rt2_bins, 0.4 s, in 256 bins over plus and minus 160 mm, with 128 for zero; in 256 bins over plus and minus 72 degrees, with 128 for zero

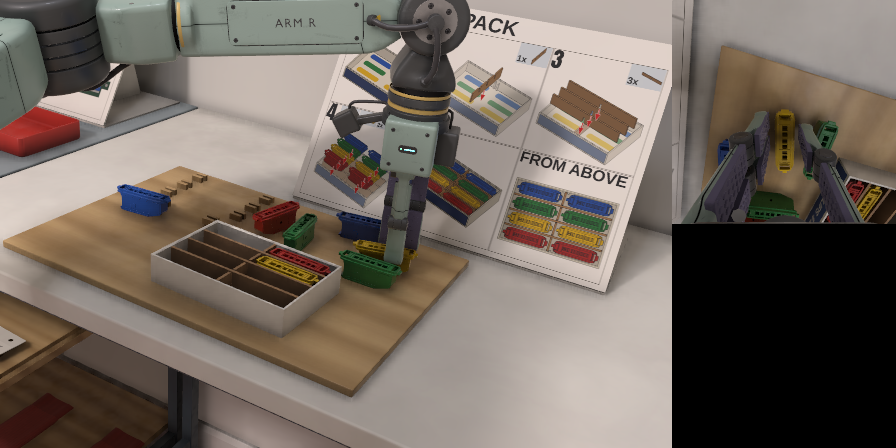R 755 -259 869, 0 0 -100, -98 -21 0, 29. Camera 44 -477 1236, 83 34 -43, 42 -90 10

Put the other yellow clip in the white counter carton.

0 128 128 128 128 128 128 254
